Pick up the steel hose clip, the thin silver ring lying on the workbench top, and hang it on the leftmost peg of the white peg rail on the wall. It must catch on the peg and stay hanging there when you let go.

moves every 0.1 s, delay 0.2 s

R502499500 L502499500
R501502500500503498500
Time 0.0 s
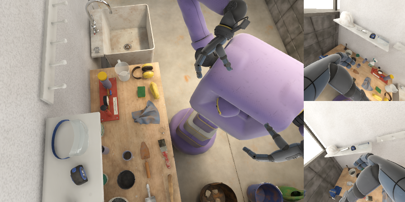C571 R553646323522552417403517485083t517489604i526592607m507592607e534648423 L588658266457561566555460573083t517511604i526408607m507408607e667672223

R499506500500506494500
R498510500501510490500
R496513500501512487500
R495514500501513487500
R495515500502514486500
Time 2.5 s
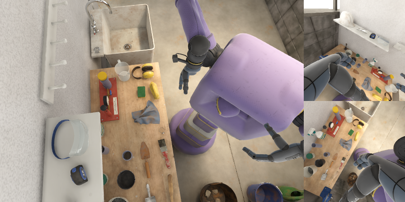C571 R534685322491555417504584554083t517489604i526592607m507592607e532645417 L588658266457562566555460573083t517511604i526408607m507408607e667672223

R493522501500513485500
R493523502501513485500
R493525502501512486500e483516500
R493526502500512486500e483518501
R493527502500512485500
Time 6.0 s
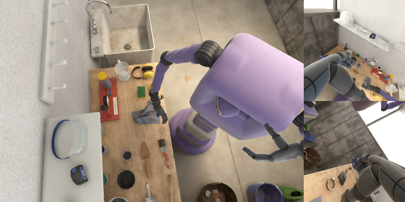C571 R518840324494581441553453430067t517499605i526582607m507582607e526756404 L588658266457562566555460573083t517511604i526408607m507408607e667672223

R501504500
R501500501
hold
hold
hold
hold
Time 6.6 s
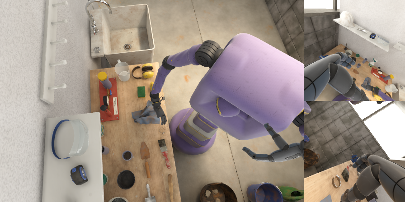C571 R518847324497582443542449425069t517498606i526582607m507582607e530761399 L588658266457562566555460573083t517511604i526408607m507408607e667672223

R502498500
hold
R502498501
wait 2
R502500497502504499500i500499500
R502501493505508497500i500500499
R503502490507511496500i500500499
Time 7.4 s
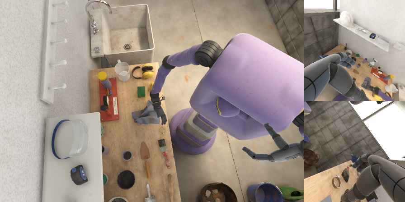C571 R518846324497582443543449425069t517498606i526582607m507582607e530761399 L588658266457562566555460573083t517511604i526408607m507408607e667672223

R503502490508513496500i500501500
R504503489509515495500i500500501
R503504489509515495500i500500501
R503505489509515495500i500499500
R503505490510515495500
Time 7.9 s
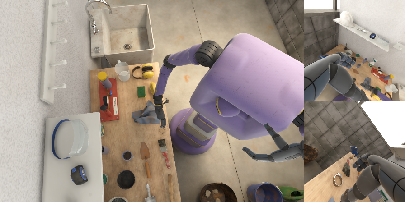C571 R519849320493589455522457412069t517498606i526582607m507582607e531761401 L588658266457562566555460573083t517511604i526408607m507408607e667672223

R503505490510515495500
R502505490509515495500
R503506490509515495500
R503507491510515495500
R502508492510516495500
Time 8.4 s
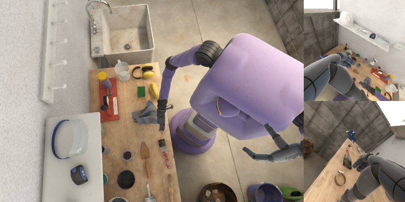C571 R519852314492596474492473404068t517498606i526582607m507582607e535764399 L588658266457562566555460573083t517511604i526408607m507408607e667672223

R501509492509515496500
R502511493508513496500
R502511494508512496500
R502513496506510497500
R501514497505507498500
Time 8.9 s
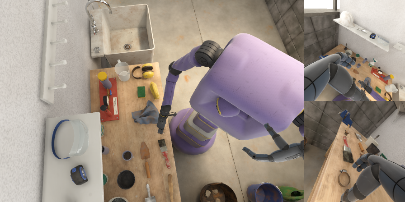C571 R520858310497600492465491407068t517498606i526582607m507582607e540769392 L588658266457562566555460573083t517511604i526408607m507408607e667672223

R501512499503504499500
R501508500
R501504500500501500500
hold
hold
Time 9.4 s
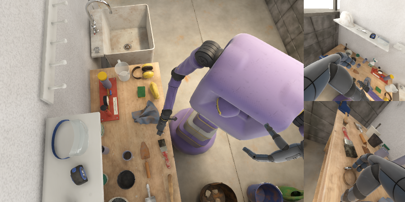C571 R520864309500600500454500411068t517498606i526582607m507582607e544772385 L588658266457562566555460573083t517511604i526408607m507408607e667672223

hold
R501500500
R502502499t500505500i500494500m500494500
Rt500511500i500488500m500488500
Rt500511500i500488500m500488500
Rt500510500i500488500m500488500
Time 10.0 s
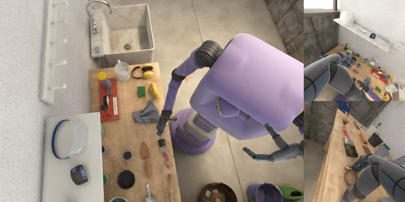C571 R520866308500600500453500412066t517499606i526581607m507581607e545772383 L588658266457562566555460573083t517511604i526408607m507408607e667672223

Rt500510500i500495500m500495500
Ri500495500m500495500
Rt500500499m500498500
Rt500504499i500494499m500496499
Rt500508499i500491498m500494499
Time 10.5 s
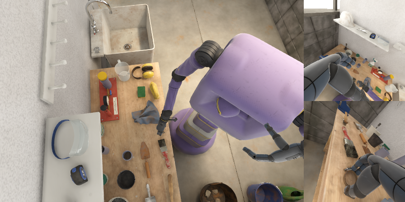C571 R520865308500600499453500412039t517513606i526568607m507568607e545772383 L588658266457561566555460573083t517511604i526408607m507408607e667672223

Rt501509499i500491498
Rt501510498i500491498m500495499
Rt501511498m500495499
Rt501511499 L502499501
R502495501t502510499
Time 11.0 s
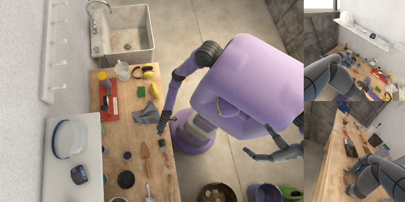C571 R520865308500600500453500412034t516514605i526564606m507564606e545772383 L588658266457561566555460573083t517511604i526408607m507408607e667672223

R502490502500500501500
R502481501497500502500t502509499i500493499m500496500
R502476503495500503500t502508499
R504474504492499505500t502507499i500494499
R505476505490500506500
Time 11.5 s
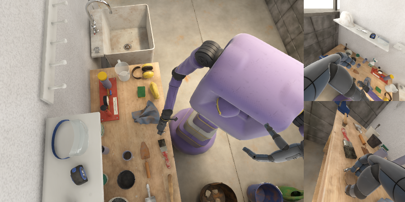C571 R520863308499600499453499412034t516514605i526563606m507563606e545772387 L588658266457561566555460573083t517511604i526408607m507408607e667672223

R504481505491500506500t502506500i500496499m500497499
R503488505493500505500t502505500
R502494503i500497499m500498499
R502497501498500501500t501505500
hold
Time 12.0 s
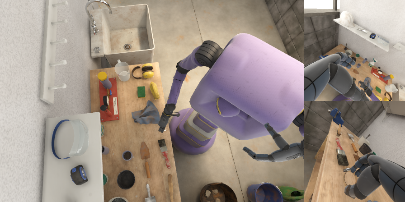C571 R521851310490598484455481413035t517513606i526563607m507563607e554772398 L588658266457562566555460573083t517511604i526408607m507408607e667672223

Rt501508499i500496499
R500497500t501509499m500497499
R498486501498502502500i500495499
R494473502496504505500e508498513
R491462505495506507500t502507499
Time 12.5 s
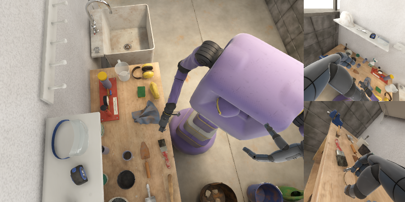C571 R522851311489598482455479413035t517513606i526563606m507563606e555772399 L588658266457561566555460573083t517511604i526408607m507408607e667672223

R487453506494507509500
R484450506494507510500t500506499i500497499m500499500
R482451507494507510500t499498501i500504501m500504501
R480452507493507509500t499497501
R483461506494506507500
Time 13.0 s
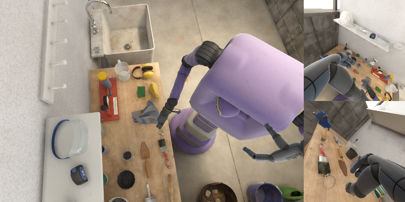C571 R515830313474593475450465421025t518519605i526560606m507560606e563770407 L588658266457562566555460573083t517511604i526408607m507408607e667672223

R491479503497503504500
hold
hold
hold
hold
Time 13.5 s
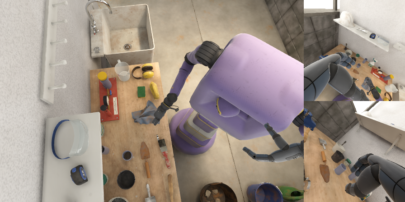C571 R507815315463588471448454428032t517517606i526564607m507564607e567768411 L588658266457562566555460573083t517511604i526408607m507408607e667672223

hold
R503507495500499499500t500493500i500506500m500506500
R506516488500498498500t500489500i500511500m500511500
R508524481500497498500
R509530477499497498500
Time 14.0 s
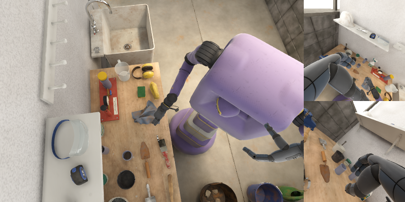C571 R508816314463588471448455428034t517515606i526565607m507565607e566769410 L588658266457562566555460573083t517511604i526408607m507408607e667672223

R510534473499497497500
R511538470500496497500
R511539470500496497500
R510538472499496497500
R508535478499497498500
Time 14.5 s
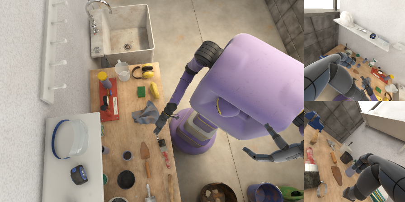C571 R512833301469590468450456425053t517506606i526575607m507575607e568775393 L588658266457562566555460573083t517511604i526408607m507408607e667672223

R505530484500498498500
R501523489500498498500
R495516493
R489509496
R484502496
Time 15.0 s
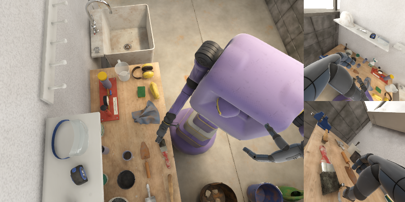C571 R515851289475590465453457423053t517506606i526575607m507575607e568777372 L588658265457561566555460573083t517511604i526408607m507408607e667672223

R481499496
R481497496501500499500t500494500i500505500m500505500
R486493499504500497500t500493500i500507500m500507500
R493490502507500496500
R498492505509500493500
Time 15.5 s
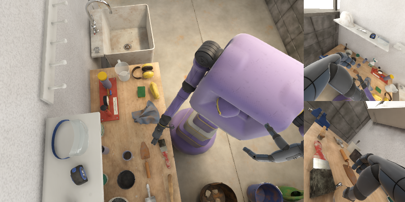C571 R507854286475591465453458423054t517506606i526575607m507575607e560776366 L588658266457562566555460573083t517511604i526408607m507408607e667672223

R500498507512500491500
R500502509514500490500t500499500
R501505509515500490500
R501505509513499490500
R501504508511499492500
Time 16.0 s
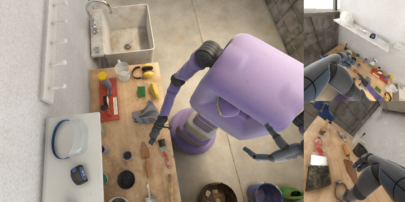C571 R504852289488598484448480417067t517499606i526582607m507582607e541771375 L588658266457562566555460573083t517511604i526408607m507408607e667672223

R501502505507500495500
hold
hold
hold
hold
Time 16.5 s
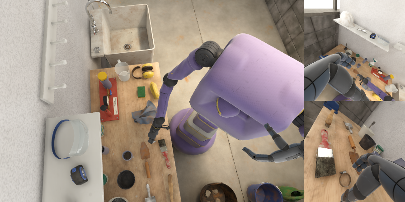C571 R504854293500600500447500415068t517498606i526582607m507582607e530766372 L588658265457561566555460573083t517511604i526408607m507408607e667672223

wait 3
R501502498500504500500t500501500
R500506497500509500500t500504501i500497500m500498500
R499511497500512500500t500504500m500496500
R499513497500513501500t500503500m500499500
R500515498500512501500i500498500m500498500
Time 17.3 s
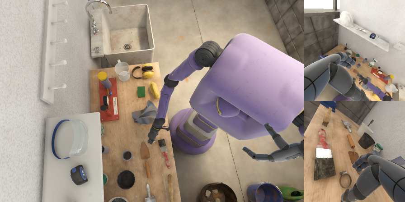C571 R504856292500600500442500418066t517499606i526581607m507581607e533768370 L588658266457562566555460573083t517511604i526408607m507408607e667672223

R501517499500509500500t500501500i500497500m500498500
R500513500t500499500i500499500m500499500
R501508500500502500500t500503500i500497500m500499500
Rt500500499i500501500m500501500
hold
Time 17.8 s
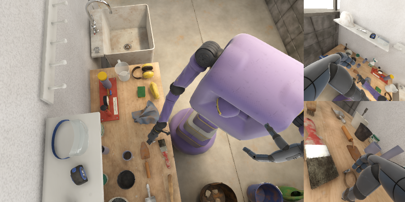C571 R503864290500600500429500430060t517502606i526578607m507578607e541770358 L588658265457561566555460573083t517511604i526408607m507408607e667672223

Rt500499500i500501500m500501500
R501499501
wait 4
R500499502
Rt500505500i500494500m500494500
R500500502t500511500i500488500m500488500
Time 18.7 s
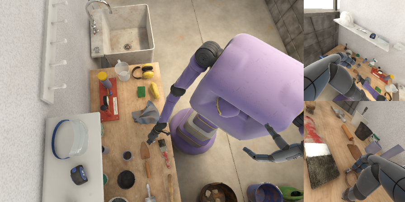C571 R503865290500600500428500430060t517503606i526578606m507578606e542770356 L588658266457561566555460573083t517511604i526408607m507408607e667672223

Rt500511500i500488500m500488500
Rt500506500i500493500m500494500
R502500503t500503500m500499500
Rt500508499i500495499m500498499
Rt500511498i500492498m500496499
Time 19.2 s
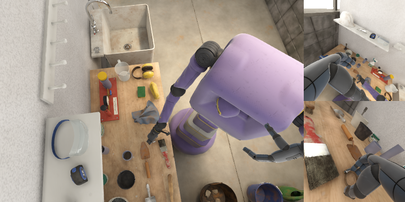C571 R503865290500600499428500430040t517511606i526568607m507568607e542769356 L588658266457561566555460573083t517511604i526408607m507408607e667672223

Rt500511498i500492498m500495499
R501499502t500511499i500492499m500496500
R501495501i500492499m500495500
R501489502500500501500
R502481501498500502500t500509499i500493499m500496500
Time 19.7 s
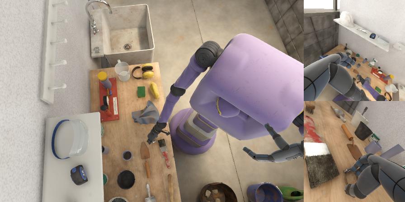C571 R503865291500600500428500430035t517515605i526565606m507565606e542770357 L588658266457561566555460573083t517511604i526408607m507408607e667672223

R504476503496500504500t500506499i500495499m500498500
R505474504493500506500t500505499i500496499
R505475505491499508500
R504481505491499508500
R503487504493500506500i500497499
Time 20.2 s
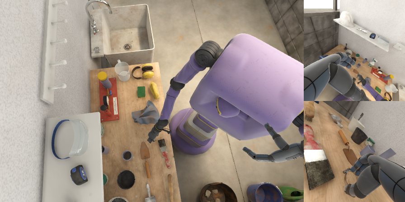C571 R504856292495600494428492431035t517514606i526565607m507565607e542772370 L588658266457561566555460573083t517511604i526408607m507408607e667672223

R503493502
R502497500499500502500i500496499
R501499501500500501500
hold
hold
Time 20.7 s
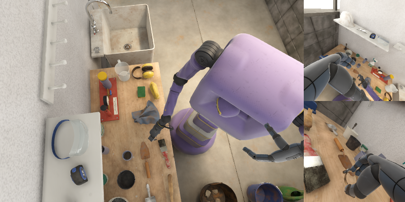C571 R505850293486598485430480431035t517514606i526565607m507565607e548774377 L588658266457562566555460573083t517511604i526408607m507408607e667672223

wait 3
R501499501
hold
hold
R498486502498502503500e498499507
R495471504497503506500e500499516
R492458507496504509500e502499523
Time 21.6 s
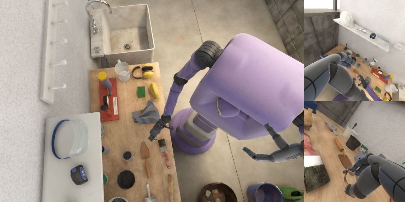C571 R504850293486598485430479432035t517514606i526565607m507565607e548774377 L588658266457562566555460573083t517511604i526408607m507408607e667672223

R489452509495505510500
R486449511495505511500t501507499
R484449511495505511500i500495498m500497499
R483449512495505510500t501508499i500494498
R482450513495505510500t500509499e495494517
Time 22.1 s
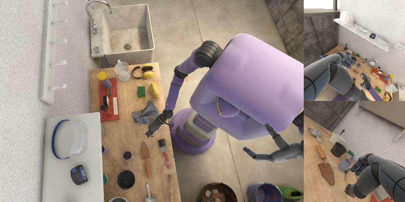C571 R499830297470593479429464439035t517514605i526565607m507565607e549773389 L588658266457561566555460573083t517511604i526408607m507408607e667672223

R481452514495505510500t500510499i500493499e493493515
R480452514495505510500t500509499i500494499
R478452515496505510500t500507499i500495499
R478453516496505510500t500506499
R478454516496504509500i500496499
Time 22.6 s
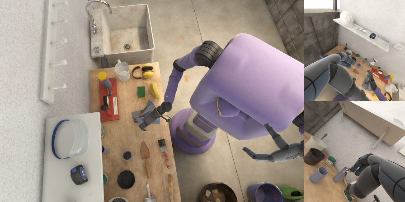C571 R486801305450583475433444451035t517515606i526565606m507565606e547770399 L588658266457562566555460573083t517511604i526408607m507408607e667672223

R477454516495504509500e487491510
R476455516495505509500e486491509
R475455516496505509500t500507499i500495499e486491507
R475455516496504509500e486491506
R475455516496504509500e486491505
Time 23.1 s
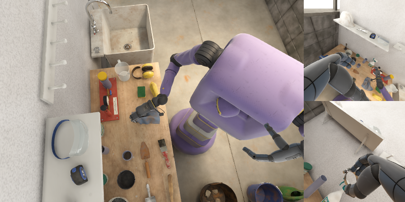C571 R474779312436572474439432460035t517514605i526565606m507565606e542765406 L588658266457561566555460573083t517511604i526408607m507408607e667672223

R475456516496505509500e486491504
R474456516495505509500e486490503
R474456516495504509500e486490502
R474456516496504509500e485491500
R474456516496505510500e484491498
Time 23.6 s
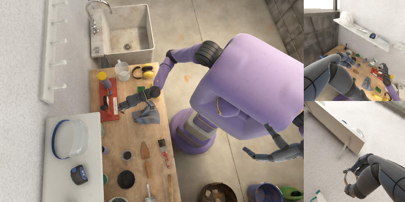C571 R458753322422557475449419472035t517514605i526565606m507565606e535760409 L588658266457562566555460573083t517511604i526408607m507408607e667672223

R473456515496505510500
R473456514495505509500
R474455513495505509500
R474455513495505510500e482491490
R474455512495505511500e481490488
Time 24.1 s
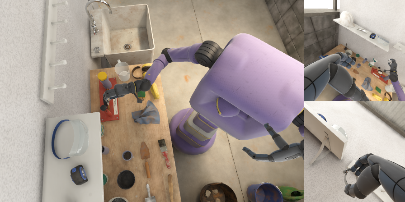C571 R442730330412541478462409483035t517514605i526565606m507565606e527755408 L588658266457562566555460573083t517511604i526408607m507408607e667672223

R474455510495505511500
R475454508495505511500
R479458505495505510500
R484465503496505509500e485493479
R489474501497504507500
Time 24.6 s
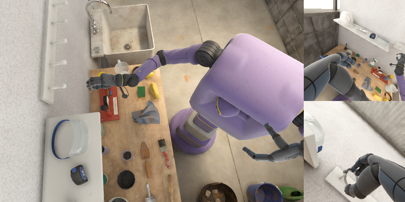C571 R427706336404522484479402494035t517514605i526565606m507565606e517750401 L588658266457562566555460573083t517511604i526408607m507408607e667672223

R494481500498502505500
R498490500
hold
hold
hold
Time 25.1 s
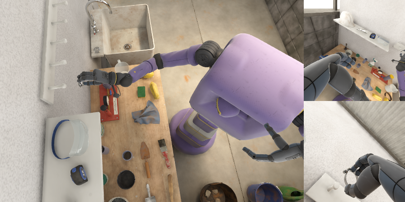C571 R421696336402512488488401498035t517514605i526565606m507565606e512748394 L588658266457562566555460573083t517511604i526408607m507408607e667672223

hold
hold
R504498500
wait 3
R495500499
R487502496500499500500
